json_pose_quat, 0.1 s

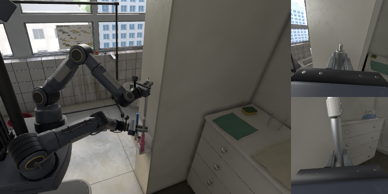R 648 140 808, 96 -26 -9, -26 -97 0, 19. L 645 156 1165, 74 68 0, 68 -74 0, 19. Base. Camera 344 -795 1715, 24 80 -55, 97 -24 7
{"right": {"position": [0.648, 0.140, 0.808], "rotation": [0.089, 0.732, -0.096, 0.668], "gripper": 0.019}, "left": {"position": [0.645, 0.156, 1.165], "rotation": [0.257, -0.660, -0.257, -0.658], "gripper": 0.019}, "base": [0.000, 0.000, 0.000]}

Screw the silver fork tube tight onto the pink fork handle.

{"right": {"position": [0.648, 0.141, 0.809], "rotation": [0.068, 0.735, -0.073, 0.670], "gripper": 0.014}, "left": {"position": [0.645, 0.156, 1.166], "rotation": [0.234, -0.669, -0.234, -0.666], "gripper": 0.013}, "base": [0.000, 0.000, -0.001]}
